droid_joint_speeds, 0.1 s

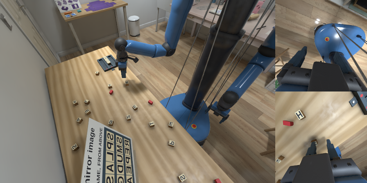R joints 30 1 114 -1 -111 17, 391 -399 854, 4 -5 -100, -74 -67 0, 38. L joints -5 -40 100 0 -60 0, 134 211 625, 0 0 -100, -8 -100 0, 94. Torso joints 676. Base. Camera 777 141 1448, -43 -47 -77, -68 73 -6

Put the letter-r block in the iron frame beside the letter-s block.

[-0.30, -0.09, 0.04, -0.03, 0.06, -0.14, 0.60, 0.00, 0.00, 0.00, 0.00, 0.00, 0.00, 0.00, 0.000, 0.000, 0.000, 0.00]
